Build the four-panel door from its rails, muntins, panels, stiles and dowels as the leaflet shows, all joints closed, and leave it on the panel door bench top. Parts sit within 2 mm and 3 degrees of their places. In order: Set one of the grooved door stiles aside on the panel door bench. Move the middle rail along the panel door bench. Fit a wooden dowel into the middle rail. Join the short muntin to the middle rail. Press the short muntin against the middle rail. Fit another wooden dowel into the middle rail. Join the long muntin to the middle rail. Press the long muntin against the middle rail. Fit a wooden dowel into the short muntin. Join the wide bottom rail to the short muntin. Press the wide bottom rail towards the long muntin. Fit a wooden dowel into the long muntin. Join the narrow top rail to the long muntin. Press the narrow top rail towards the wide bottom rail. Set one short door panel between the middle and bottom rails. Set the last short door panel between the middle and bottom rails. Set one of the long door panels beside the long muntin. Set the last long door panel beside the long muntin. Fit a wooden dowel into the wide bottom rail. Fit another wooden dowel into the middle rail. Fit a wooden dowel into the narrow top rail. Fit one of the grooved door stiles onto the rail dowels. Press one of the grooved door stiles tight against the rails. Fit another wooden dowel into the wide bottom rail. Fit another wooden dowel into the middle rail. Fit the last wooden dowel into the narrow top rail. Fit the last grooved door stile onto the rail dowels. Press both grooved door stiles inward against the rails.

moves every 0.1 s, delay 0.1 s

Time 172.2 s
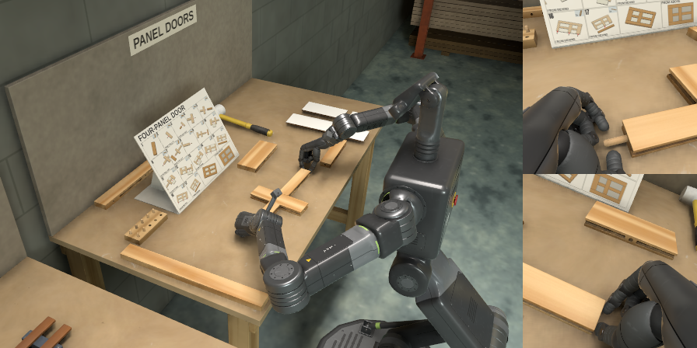C534 R547770654485595473413500550004t515533625i516560626m506543574r490540566l478539559e650719681 L499774573526582551589500455014t518474606i517432608m507457574r490460565l479461559e519722459

hold
R501499500 L499496498
R502499502 L498492496
R503499503 L497487494
R503499503 L497483493
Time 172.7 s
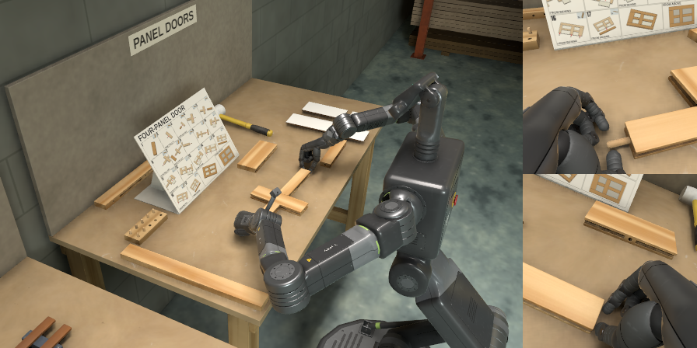C534 R547770655485595473413500550004t515533625i516560626m506543574r490540566l478539559e651719681 L498771571526582551589500455014t518474606i517432608m506457574r490460566l479461560e520721458

R502499502 L497478493e501485495
L497476493
L497478495
L498483496
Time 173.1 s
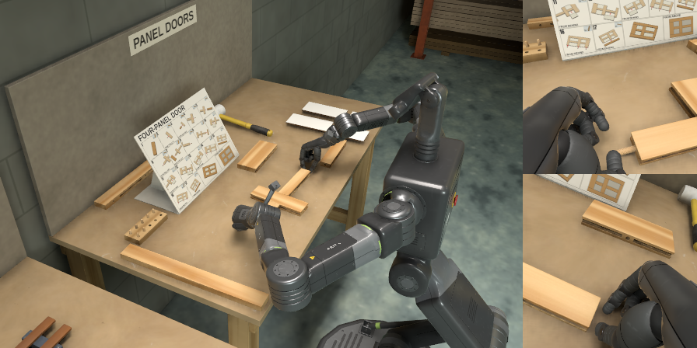C534 R547770655485595473413500550004t515533625i516560626m506543574r490540566l478539559e652719681 L497764569526582551589500455014t518474606i517432608m507457574r490460566l479461560e520716456

L499489498
hold
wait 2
Lt500501501i500499502m500500501
Lt500506509i500491511m499499512
